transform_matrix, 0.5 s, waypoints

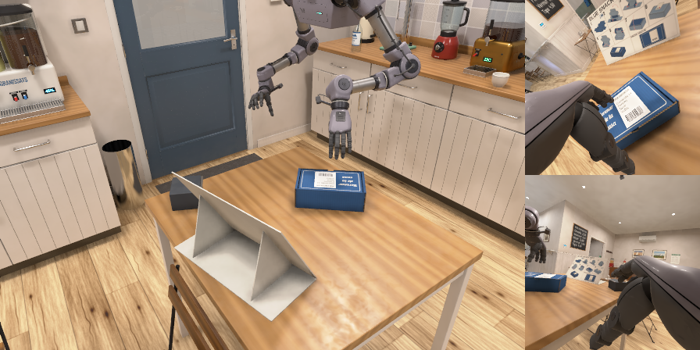R 269 -95 149, 24 75 -62, 74 28 62, 96, tips 15 -12 123, 26 106 124, 5 106 125, -16 106 122, -40 102 103. L 287 436 173, -5 -2 -100, -64 -76 5, 96, tips 15 12 123, 26 -105 125, 5 -107 126, -16 -106 122, -40 -102 103. Base. Camera 1122 1402 810, -41 -75 -51, -87 50 -4
right matrix: -0.633 0.736 0.241 0.269 0.607 0.278 0.745 -0.095 0.481 0.618 -0.622 0.149; gripper: 0.096; thumb: 0.015 -0.012 0.123; index: 0.026 0.106 0.124; middle: 0.005 0.106 0.125; ring: -0.016 0.106 0.122; little: -0.040 0.102 0.103
left matrix: 0.764 -0.644 -0.049 0.287 -0.645 -0.764 -0.021 0.436 -0.024 0.047 -0.999 0.173; gripper: 0.096; thumb: 0.015 0.012 0.123; index: 0.026 -0.105 0.125; middle: 0.005 -0.107 0.126; ring: -0.016 -0.106 0.122; little: -0.040 -0.102 0.103
base: 0.000 0.000 0.000

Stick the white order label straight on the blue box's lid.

right matrix: -0.633 0.736 0.242 0.269 0.607 0.277 0.744 -0.095 0.481 0.618 -0.622 0.149; index: 0.026 0.105 0.124; middle: 0.005 0.105 0.125; little: -0.039 0.102 0.104
left matrix: 0.764 -0.643 -0.052 0.234 -0.645 -0.764 -0.024 0.394 -0.024 0.052 -0.998 0.198; index: 0.026 -0.106 0.125
